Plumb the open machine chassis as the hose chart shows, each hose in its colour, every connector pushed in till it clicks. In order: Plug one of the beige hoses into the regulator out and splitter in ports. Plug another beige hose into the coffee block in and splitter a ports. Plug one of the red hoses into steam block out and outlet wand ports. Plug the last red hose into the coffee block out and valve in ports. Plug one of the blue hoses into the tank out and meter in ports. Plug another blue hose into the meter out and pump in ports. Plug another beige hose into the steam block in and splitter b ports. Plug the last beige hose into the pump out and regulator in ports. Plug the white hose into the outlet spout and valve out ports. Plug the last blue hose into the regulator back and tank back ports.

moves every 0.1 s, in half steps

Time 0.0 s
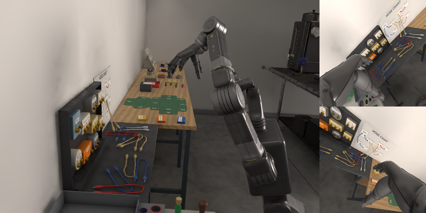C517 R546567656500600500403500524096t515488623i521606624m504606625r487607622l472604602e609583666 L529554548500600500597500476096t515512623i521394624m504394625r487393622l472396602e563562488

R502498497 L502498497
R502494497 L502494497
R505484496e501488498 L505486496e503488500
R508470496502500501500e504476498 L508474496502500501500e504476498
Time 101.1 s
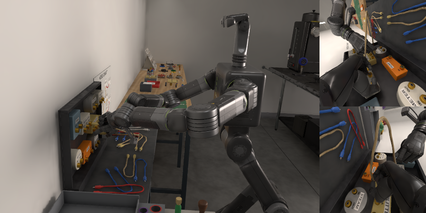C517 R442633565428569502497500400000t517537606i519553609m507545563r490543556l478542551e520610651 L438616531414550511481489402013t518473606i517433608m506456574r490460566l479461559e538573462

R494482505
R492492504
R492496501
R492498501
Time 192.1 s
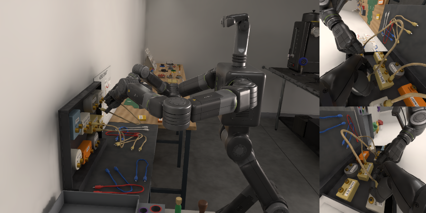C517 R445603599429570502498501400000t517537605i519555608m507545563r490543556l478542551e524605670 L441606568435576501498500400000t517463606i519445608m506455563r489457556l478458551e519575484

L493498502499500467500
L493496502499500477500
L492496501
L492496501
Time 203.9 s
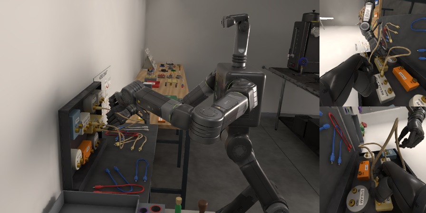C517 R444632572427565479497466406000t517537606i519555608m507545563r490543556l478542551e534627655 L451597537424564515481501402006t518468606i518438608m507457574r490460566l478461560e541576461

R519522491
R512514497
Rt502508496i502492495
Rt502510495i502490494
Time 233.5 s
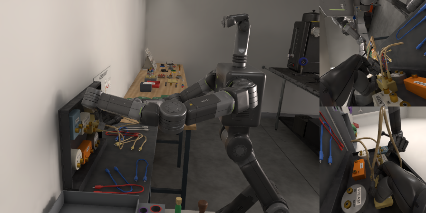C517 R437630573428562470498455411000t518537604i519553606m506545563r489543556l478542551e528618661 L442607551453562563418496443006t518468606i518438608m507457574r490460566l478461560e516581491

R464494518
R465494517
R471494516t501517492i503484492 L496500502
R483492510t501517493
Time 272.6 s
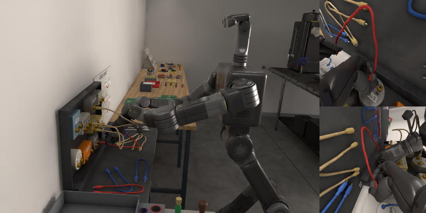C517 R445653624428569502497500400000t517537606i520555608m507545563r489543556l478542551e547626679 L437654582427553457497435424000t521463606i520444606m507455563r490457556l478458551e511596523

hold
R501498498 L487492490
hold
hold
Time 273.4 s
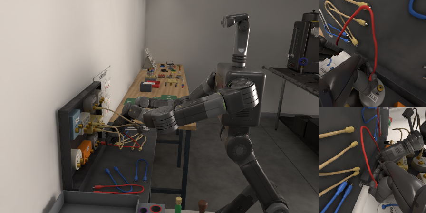C517 R445653624428569502497500400000t517537606i520555608m507545563r489543556l478542551e547626679 L437654582427553457498435424000t521462606i519444607m507455563r490457556l478458551e510596522

L490488490
L480490487
L468490486
L459490482
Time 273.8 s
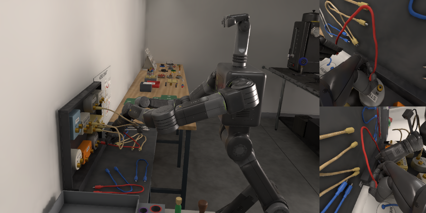C517 R445653624428569502497500400000t517537606i520555608m507545563r489543556l478542551e547626679 L437654582427553457498435424000t521462606i519444606m507455563r490457556l478458551e511596523

L459490482
L460492483
L461492481
L463488480
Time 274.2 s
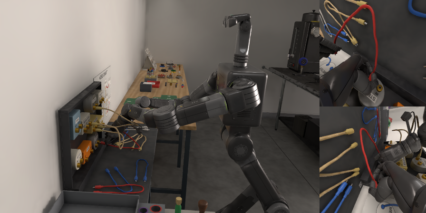C517 R446652624428569502497500400000t517537606i520555608m507545563r489543556l478542551e547626679 L436654582427553457497435424000t522462605i520444605m507455563r490457556l478458551e511596523

L463484480
L463480480
L463480483
L462478487
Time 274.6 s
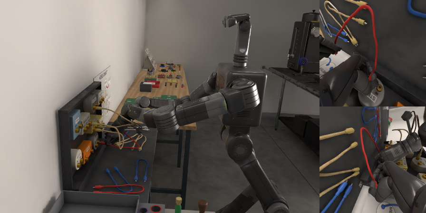C517 R445653624428569502497500400000t517537606i520555608m507545563r489543556l478542551e547626679 L436654582427554458497435424000t522462605i520443605m507455563r490457556l478458551e511596523

L461480489
L463484490
L464488488t499481489i503519491
L468494486
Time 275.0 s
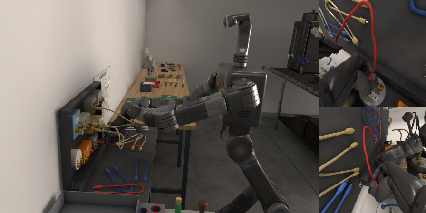C517 R445652624428569502497500400000t517537606i520555608m507545563r489543556l478542551e547626679 L435653582427553457497435424000t522462605i520444605m507455563r490457556l478458551e510596524

L468494483
L470492483
L482492487
L494492491
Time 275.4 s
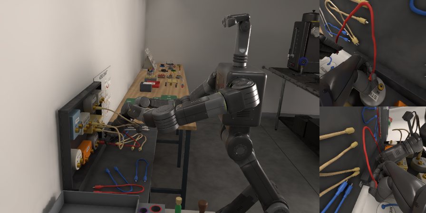C517 R445653624428569502497500400000t517537606i520555608m507545563r489543556l478542551e547626679 L436653582427553457498435424000t521462605i519444606m507455563r490457556l478458551e510596524

L496492492
L494494491
hold
hold
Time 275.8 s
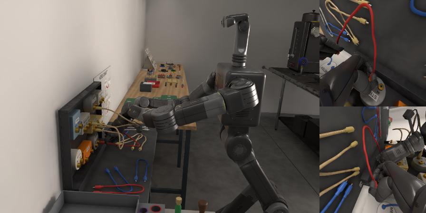C517 R445653624428569502497500400000t517537606i520555608m507545563r489543556l478542551e547626679 L436653583427553457498435424000t521462606i519444606m507455563r490457556l478458551e510596523

Lt499483488i503517490m500500501r500500501l500500501
Lt498491494i501509496m500501505r500501502l501501503
Lt497502499i500498500m500502508r500501505l501502507
Lt497506501i499495501m500501506r500502505l500502505
Lt497506501i499494502
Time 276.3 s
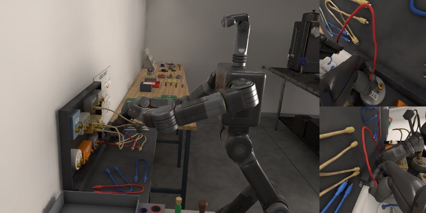C517 R445653624428569502497500400000t517537606i520555608m507545563r489543556l478542551e547626679 L436652582427552457499435424000t519464606i519441606m507457570r490458561l479460557e510596523

Lt498505501i499495502m500500502r500500502l500500502
R504496495 L508490506t500501500i500498501m500500502r500500502
R504492491 L526478522i500501500m499500504r500500502l501500502
R505490486 L553472526504502501500r500500502
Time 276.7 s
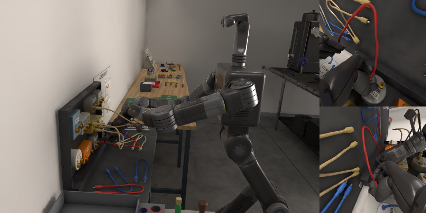C517 R445653623428569502497500400000t517537606i520555608m507545563r489543556l478542551e547626679 L437651583427552456499435424006t517468606i518437608m506457573r490459563l478461559e510595523

R505490484 L580478517510502500500r500500502
R504490481 L599488501514504501500e511510438
R504488478 L608494495517504500500r500501501
R503486475 L610496489520506500500r500501501
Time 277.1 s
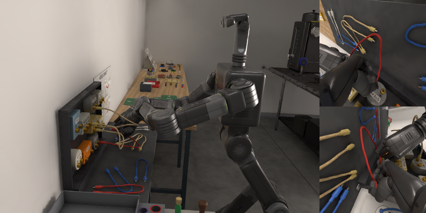C517 R445651620428569502497500400000t517537606i520555608m507545563r489543556l478542551e546626678 L455648586425555463497442418006t518468606i518438608m506457574r490459565l479461559e512597512

R505486474 L609494484523506499500
R504486471 L599492467523506499500
R503484470500498500500 L583486442524506501500
R502482467 L560482420526508499500
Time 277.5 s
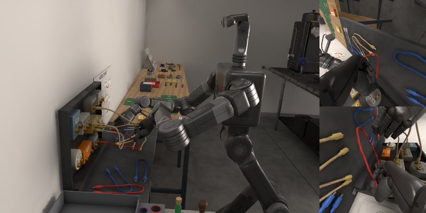C517 R446649614428569502497500400000t517537606i520555608m507545563r489543556l478542551e544627675 L475647580424560477493457410005t518468606i518438608m506457574r490460566l479461559e520602494

R503482465 L535476402527508497500
R503484465 L517474396527506497500
R503484470 L507472393526506499500e589446384
R501484471 L496472395526508499500e588432398
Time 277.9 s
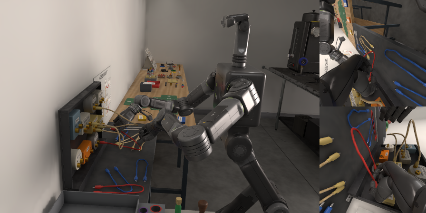C517 R446646607428570502498500400000t517537606i520555608m507545563r489543556l478542551e542627671 L480642560424564493488475404005t518468606i518438608m506457574r490460566l479461559e538595468

R500484473 L482472400524508498500
R498486476 L464476414521506498500
R499490482 L450480440518504499500
R498492489 L443486460516502499500
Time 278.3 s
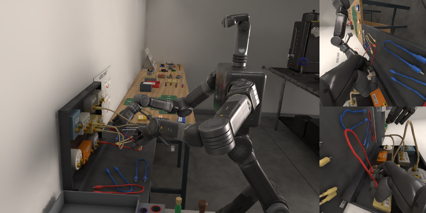C517 R446643602428569502498500400000t517537606i520555608m507545563r489543556l478542551e540626668 L474637543424565506483490402005t518468606i518438608m506457574r490460566l479461559e549582457

R496492489 L431488469513502500500
R494490488 L415490477513502500500e477520518
R493492490 L414492486511504498500e471538526
R492494494 L429496495e466532529
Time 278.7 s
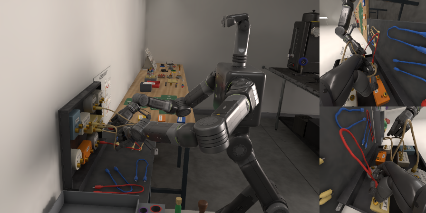C517 R444642599428569502498500400000t517537606i520555608m507545563r489543556l478542551e538626666 L457636537425565513482499402005t518468606i518438608m506457574r490460566l479461559e545584460

R492496497 L452494501
L479494505500500503500
R502496501500500500500 Ll500500501
hold
